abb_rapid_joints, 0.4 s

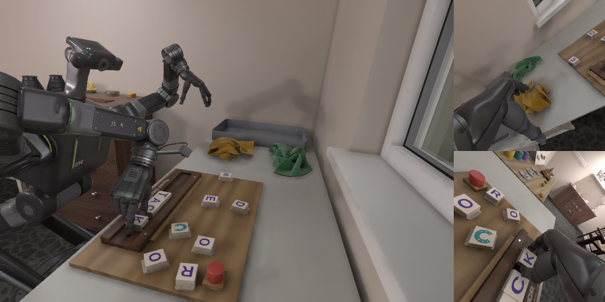R joints 149 35 -126 113 103 -104 152, 469 -249 37, -5 1 -100, 2 -100 -1, 19, tips 16 23 124, 15 68 125, 7 45 63, -10 43 56, -22 42 51. L joints 140 69 -66 114 96 -108 46, 426 317 242, 0 0 -100, -100 0 0, 96, tips 15 12 123, 21 -106 124, 4 -106 125, -13 -107 122, -28 -104 102. Torso joints 100. Base. Camera 757 -692 412, -16 93 -34, 98 19 6
T_ROB_R: MoveAbsJ [148.5,34.6,-125.5,113.3,103.5,-103.8,152.0], vmax, fine, tool0;
T_ROB_R: g_MoveTo 18.8;
T_ROB_R: Set_thumb [15.8,22.9,124.3];
T_ROB_R: Set_index [14.5,68.5,125.4];
T_ROB_R: Set_middle [6.7,44.9,62.7];
T_ROB_R: Set_ring [-10.5,43.2,55.8];
T_ROB_R: Set_little [-21.8,41.8,51.1];
T_ROB_L: MoveAbsJ [139.6,69.0,-66.2,114.1,96.2,-108.1,45.7], vmax, fine, tool0;
T_ROB_L: g_MoveTo 96.0;
T_ROB_L: Set_thumb [15.1,12.0,123.1];
T_ROB_L: Set_index [21.1,-105.7,124.2];
T_ROB_L: Set_middle [4.0,-106.2,125.3];
T_ROB_L: Set_ring [-12.5,-106.9,121.5];
T_ROB_L: Set_little [-28.1,-104.4,102.2];
Set_torso [100.1];
Set_base [0.0,0.0,0.0];

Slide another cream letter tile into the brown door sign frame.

T_ROB_R: MoveAbsJ [147.6,32.0,-124.1,112.4,105.1,-103.7,153.7], vmax, fine, tool0;
T_ROB_R: g_MoveTo 3.4;
T_ROB_R: Set_thumb [14.7,38.6,120.2];
T_ROB_R: Set_index [17.5,51.4,121.4];
T_ROB_R: Set_middle [6.8,45.0,62.6];
T_ROB_R: Set_ring [-10.7,43.5,55.5];
T_ROB_R: Set_little [-21.4,41.7,51.1];
T_ROB_L: MoveAbsJ [139.7,69.0,-66.2,114.1,96.3,-108.2,45.7], vmax, fine, tool0;
Set_base [-0.2,0.1,0.0];
